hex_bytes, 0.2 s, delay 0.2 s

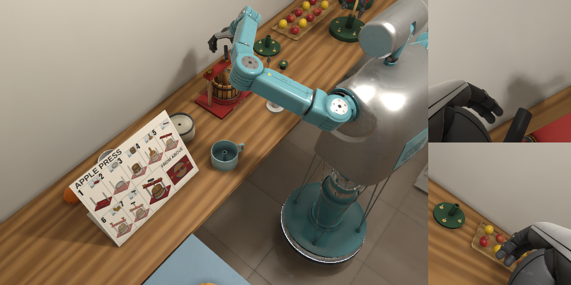R 597 907 1402, 0 100 0, -58 0 81, 70, tips 15 4 124, 21 89 125, 4 89 125. L 28 950 1187, 0 100 0, 90 0 -44, 76, tips 15 0 124, 21 -90 125, 4 -90 125. Base. Camera 1221, -1 80 60, 100 2 0

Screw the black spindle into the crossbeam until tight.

80080080080080080043F8008008008008008008008008008008008008008008003F1800800800800800800800800800800800800
